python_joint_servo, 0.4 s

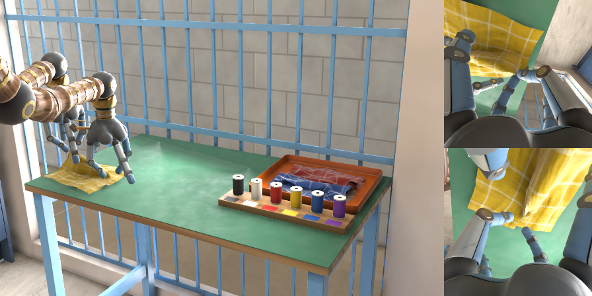R joints -38 38 32 55 -19 -89 34, 740 28 12, 0 0 -100, 93 -38 0, 32, tips 0 -26 179, 146 0 158, 0 26 178, -143 0 160. L joints -33 32 47 79 -22 -96 -48, 744 208 63, 7 0 -100, -82 56 -6, 0, tips 0 10 176, 114 0 178, 0 -8 175, -115 0 177. Torso joints 517. Base. Camera -390 -1065 618, 81 48 -33, 51 -86 -2
right.servo_j([-0.658, 0.671, 0.563, 0.956, -0.335, -1.546, 0.593])
right.gripper.move(0.032)
right.move_thumb(0.000, -0.026, 0.179)
right.move_index(0.146, 0.000, 0.158)
right.move_middle(0.000, 0.026, 0.178)
right.move_ring(-0.143, 0.000, 0.160)
left.servo_j([-0.578, 0.552, 0.820, 1.376, -0.381, -1.683, -0.838])
left.gripper.move(0.000)
left.move_thumb(0.000, 0.010, 0.176)
left.move_index(0.114, 0.000, 0.178)
left.move_middle(0.000, -0.008, 0.175)
left.move_ring(-0.115, 0.000, 0.177)
torso.move(0.517)
base.move(0.000, 0.000, 0.000)

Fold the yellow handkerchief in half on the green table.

right.servo_j([-0.653, 0.683, 0.558, 0.938, -0.344, -1.542, 0.599])
right.gripper.move(0.046)
right.move_thumb(0.000, -0.033, 0.179)
right.move_index(0.145, 0.000, 0.158)
right.move_middle(0.000, 0.033, 0.179)
right.move_ring(-0.147, 0.000, 0.157)
left.servo_j([-0.579, 0.552, 0.820, 1.377, -0.383, -1.683, -0.836])
left.move_thumb(0.000, -0.008, 0.164)
left.move_index(0.115, 0.000, 0.177)
left.move_middle(0.000, 0.019, 0.155)
left.move_ring(-0.116, 0.000, 0.177)
